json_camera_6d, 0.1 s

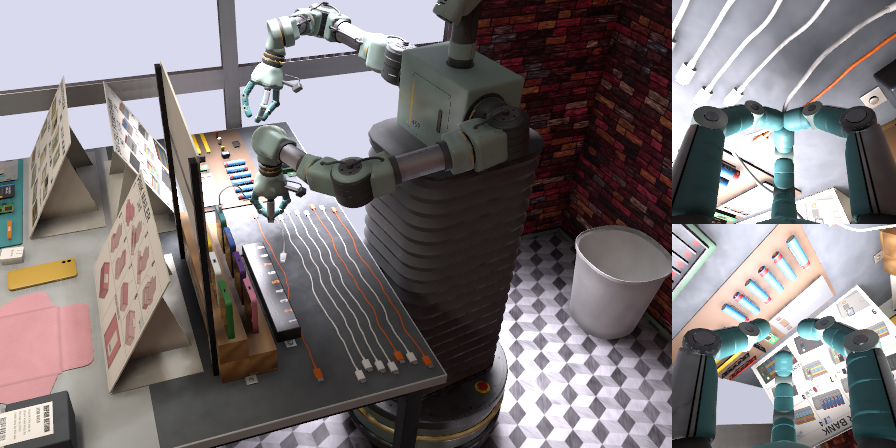R -222 -305 1935, -31 89 35, -70 4 -72, 30, tips 0 -23 146, 19 11 146, -20 11 146. L -174 -17 1840, -5 78 62, 9 62 -78, 0, tips 0 7 133, 7 -4 133, -7 -4 133. Base. Camera 1116, 3 -81 -59
{"right": {"position": [-0.222, -0.305, 1.935], "rotation": [0.649, 0.463, -0.604, -0.695, 0.038, -0.718], "gripper": 0.030, "thumb": [0.000, -0.023, 0.146], "index": [0.019, 0.011, 0.146], "middle": [-0.020, 0.011, 0.146]}, "left": {"position": [-0.174, -0.017, 1.840], "rotation": [0.995, -0.013, 0.101, 0.088, 0.620, -0.780], "gripper": 0.000, "thumb": [0.000, 0.007, 0.133], "index": [0.007, -0.004, 0.133], "middle": [-0.007, -0.004, 0.133]}, "base": [0.000, 0.000, 0.000]}

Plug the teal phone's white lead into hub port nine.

{"right": {"position": [-0.222, -0.305, 1.935], "rotation": [0.649, 0.463, -0.604, -0.695, 0.039, -0.718], "gripper": 0.029, "thumb": [0.000, -0.023, 0.146], "index": [0.019, 0.011, 0.146], "middle": [-0.020, 0.011, 0.146]}, "left": {"position": [-0.169, -0.061, 1.810], "rotation": [0.977, -0.050, 0.206, 0.186, 0.669, -0.720], "gripper": 0.000, "thumb": [0.000, -0.002, 0.127], "index": [-0.004, 0.003, 0.124], "middle": [0.005, 0.003, 0.124]}, "base": [0.000, 0.000, 0.000]}
